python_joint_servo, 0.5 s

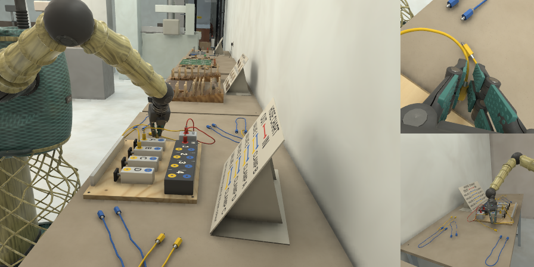R joints 124 39 43 121 -39 -36 -67, 578 -41 48, -18 54 -82, 95 31 -1, 13. Torso joints 582. Base. Camera 747 -1374 501, 2 94 -33, 100 -1 3
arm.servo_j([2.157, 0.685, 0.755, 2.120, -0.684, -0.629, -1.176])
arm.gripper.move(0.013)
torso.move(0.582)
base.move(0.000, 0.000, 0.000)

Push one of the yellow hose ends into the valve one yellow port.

arm.servo_j([2.180, 0.749, 0.743, 2.106, -0.699, -0.703, -1.205])
arm.gripper.move(0.008)
